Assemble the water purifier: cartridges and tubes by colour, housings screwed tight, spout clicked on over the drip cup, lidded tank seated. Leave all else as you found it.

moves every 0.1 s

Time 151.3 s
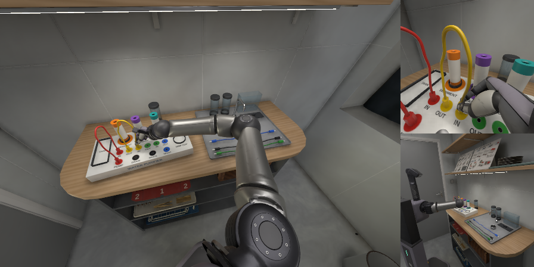C545 R425617353434571474467503594000t512531604i514546605m506537558r492536551e535574329 E457545

Rt501509498i501491498m499500505
Rt501517496i502484496m500500501r500499501
Rt502521493i504478492m500500497r500500498
Rt501519493i503481492m500500497
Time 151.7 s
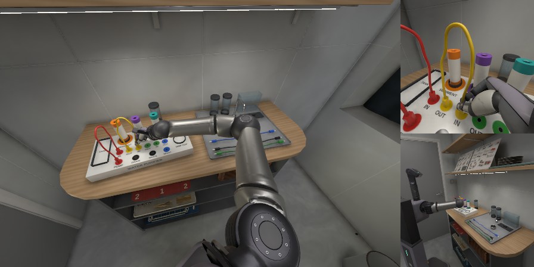C545 R425617353434571474467503594000t513532605i514545606m505537558r492534553e535574329 E457545

R499502499t502521492i504480491m500500497r500500498
R499505500t501516495i503485494m500500497r500500498
R499508500t500517494i502483493r500500498
R499512500t501518493i503481492m500500498r500500498
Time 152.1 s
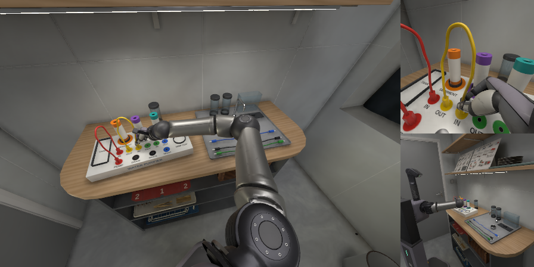C545 R425618354434571475467503594000t513533605i514546606m505537555r492534550e535574329 E457545

R499513500t502520492i504479491m500500498r500500498
Rm500500498r500500498
Rm500501498r500501498
hold
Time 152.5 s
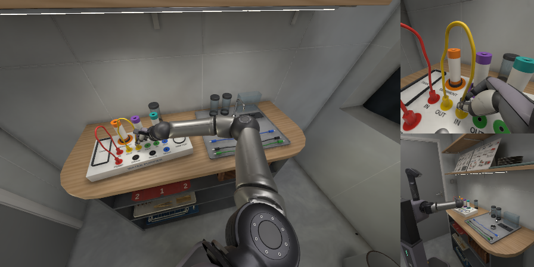C545 R425618354433570475467502594000t513533605i514545606m505538553r492535548e534575329 E457545

hold
R499515501r499501499
R499519502
R499523502
R498524502
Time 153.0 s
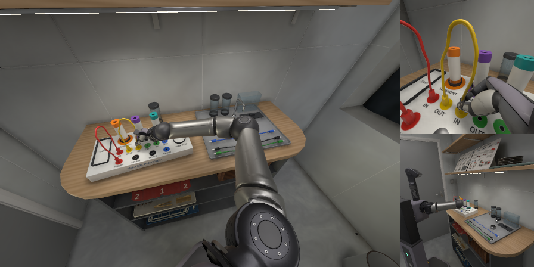C545 R424619354433570475467502594000t514533605i514545606m505538553r491536547e534575330 E457545

hold
R499521502
R499513501
R499505500
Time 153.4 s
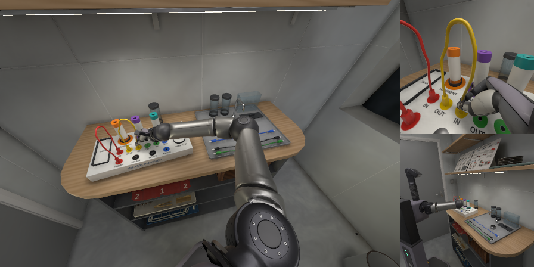C545 R424619355433569475466502594000t514533605i514545606m505538553r491536547e534576330 E457545

R499499500
R499495499
R500494499
hold
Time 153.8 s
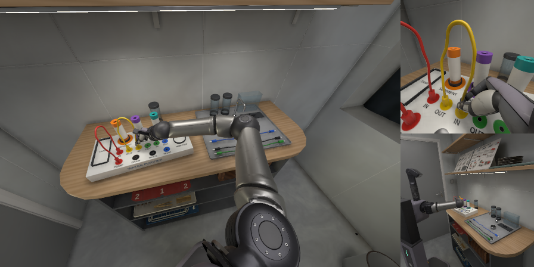C545 R425618353434571474467504594000t513533605i514546606m505538553r491536547e535574329 E457545

Rt501517493i503482492
Rt500512496i502487495
Rt500510497i502488496
hold
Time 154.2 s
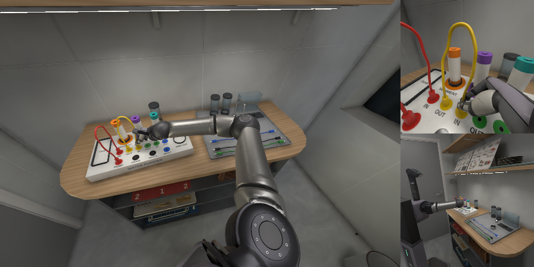C545 R425618353435571474467504594000t513533605i513546606m505538553r491536547e535574328 E457545

R500498499m500499501
hold
Rt500511496
Rr500500501
hold
Rt500508497i501491497m500500501r501499502
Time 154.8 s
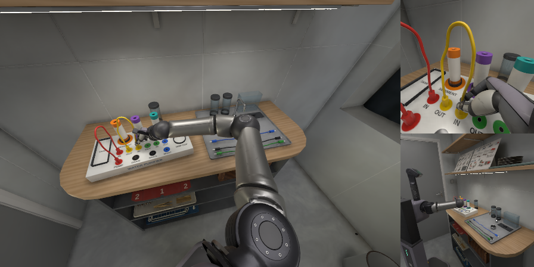C545 R425618353435571474467504594000t514532605i514546606m505537554r491536548e535574328 E457545

R500497499t499500499i499500499m500500505r501499504
R500496499t499494499i498508499r500500505
R502494499t499493499i498510499m500500505r500499505
R508489500t500493500i499510498m500500505r500499504
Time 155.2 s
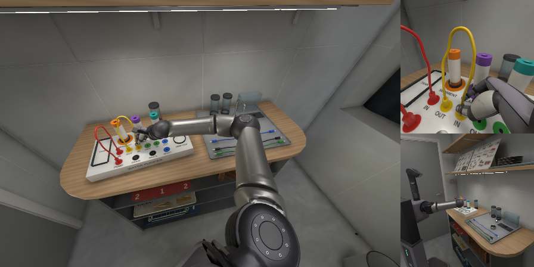C545 R425617353434571474467503594005t513526604i513552605m505537559r492535553e535574329 E457545

R514484504t500496500i500505499m500499503r500499503e516497497
R529478509i500502500m500500502e529497494
R544475513i500500501m500500501
R561482510500501500500
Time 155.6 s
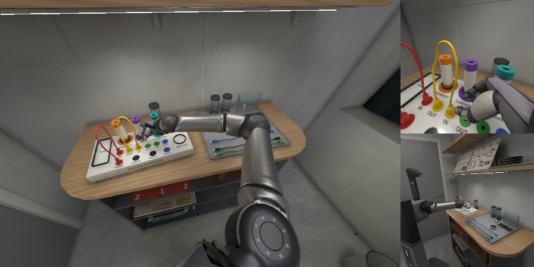C545 R435611357434571475467504594010t513524604i513555605m505537562r491534555e543573327 E457545

R573494505501502501500
R580505499501503501500i500499500
R583511496
R583513495500503501500
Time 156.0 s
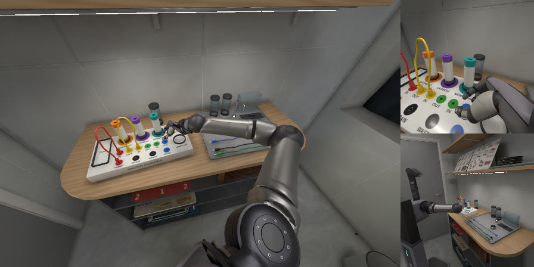C545 R460612357433571477470502595009t513524604i513555606m505537562r491534555e563576318 E457545

R583515495500503501500
R583515495500503501500
R583515495501503501500
R583515495501503501500
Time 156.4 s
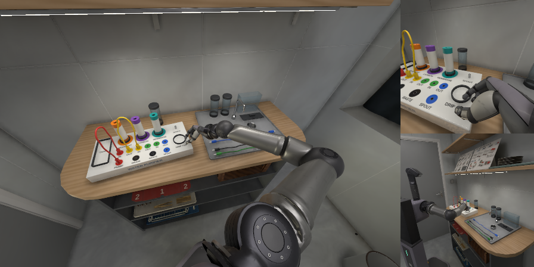C545 R487617356431570480473502596009t513524604i513555606m505537562r491534555e582580300 E457545

R583515495501503501500
R583515496
R582515496501502501500
R578516496501502501500
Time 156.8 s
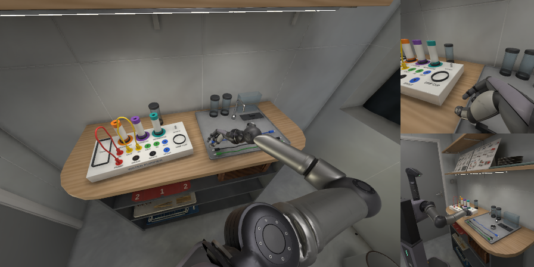C545 R514622355430569482476501597009t513524604i513555606m505537562r491534555e591586280 E457545

R572518495501502501500
R555521495
R535522496500501500500
R517518497500501500500
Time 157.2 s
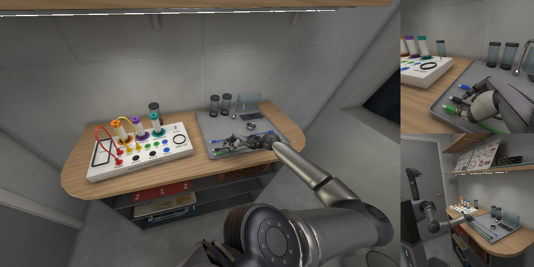C545 R531629354429568484478500598009t513524604i513555606m505537562r491534555e592593269 E457545

hold
hold
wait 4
R498499501
hold
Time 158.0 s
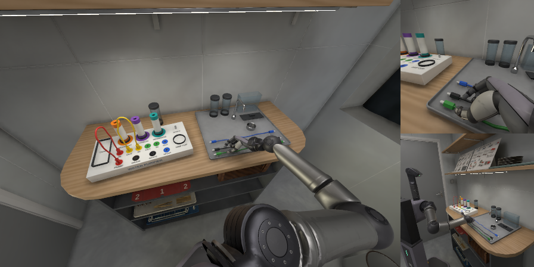C545 R532631354429568484478500598009t513524604i513555606m505537562r491534555e592594267 E457545

hold
hold
hold
R496507500
R493514499500499500500
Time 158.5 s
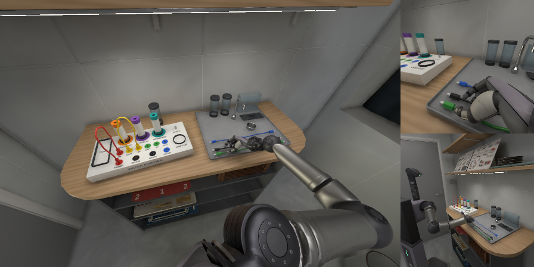C545 R532631354429568484479500598009t513524604i513555606m505537562r491534555e592594268 E457545

R492519499
R492518498
hold
R496506498
